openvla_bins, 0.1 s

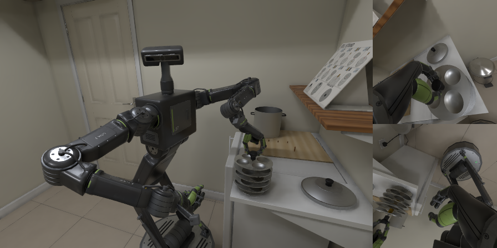R 54 252 704, 60 -34 72, -2 90 44, 17, tips 15 31 124, 23 63 125, 6 63 125, -10 40 66, -21 39 60. L 297 127 830, 6 94 33, -99 0 16, 25, tips 14 -27 124, 23 -67 125, 7 -67 125, -10 -43 56, -22 -42 51. Base. Camera 1450, -4 -94 -34

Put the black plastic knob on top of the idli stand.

128 128 128 128 128 128 44 128 128 128 128 128 128 128 128 128 128 128 128 128 128 128 128 129 129 128 130 129 27 128 128 128 128 128 128 128 128 128 128 128 128 128 128 128 128 128 128
